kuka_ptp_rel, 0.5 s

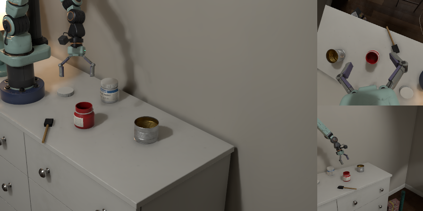R joints -5 14 15 130 27 21 -122, 336 13 189, 33 -28 -90, -77 -63 -9, 92. Camera 1645 -959 936, -61 64 -46, 71 70 3

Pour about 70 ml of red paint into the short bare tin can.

PTP_REL {A1 -8.65, A2 18.27, A3 -0.38, A4 3.91, A5 10.55, A6 -22.59, A7 3.48}
